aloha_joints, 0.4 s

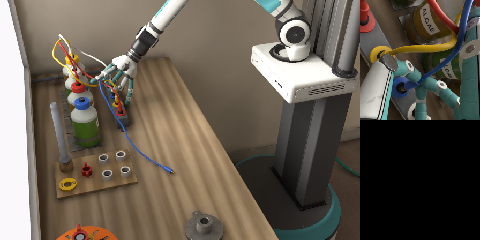R joints 20 40 102 95 24 -31, 743 -137 85, 70 18 -69, 25 -97 0, 6, tips 0 -12 132, 100 -32 140, 6 7 131, -6 11 132, -89 -29 145. Torso joints 640. Base. Camera 910 1334 998, -24 -77 -59, -95 30 0
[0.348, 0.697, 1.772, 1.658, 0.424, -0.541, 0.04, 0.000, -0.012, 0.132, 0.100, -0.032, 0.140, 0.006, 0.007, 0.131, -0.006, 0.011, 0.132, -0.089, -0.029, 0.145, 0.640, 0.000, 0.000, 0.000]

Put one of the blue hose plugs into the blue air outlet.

[0.371, 0.681, 1.818, 1.738, 0.453, -0.643, 0.00, 0.000, -0.001, 0.124, 0.100, -0.032, 0.140, 0.000, 0.001, 0.126, -0.002, 0.002, 0.125, -0.089, -0.029, 0.145, 0.639, 0.000, 0.000, -0.001]
